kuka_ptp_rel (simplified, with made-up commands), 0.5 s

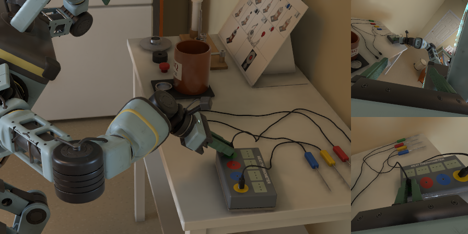R joints 140 70 -107 123 -141 64 -103, 601 -360 68, 82 -13 -56, -16 -99 0, 12. L joints 102 39 -8 136 -72 79 42, 342 116 309, 21 -93 -31, -87 -32 38, 110. Torso joints 293. Camera 139 -1437 864, 25 82 -52, 96 -27 3

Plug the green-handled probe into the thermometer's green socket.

R: PTP_REL {A1 -0.09, A2 -0.09, A3 0.12, A4 0.23, A5 -0.50, A6 0.50, A7 0.55}
R: GRIP(29.8)
L: PTP_REL {A1 -0.08, A2 0.00, A3 0.01, A4 -0.01, A5 -0.02, A6 0.00, A7 -0.06}
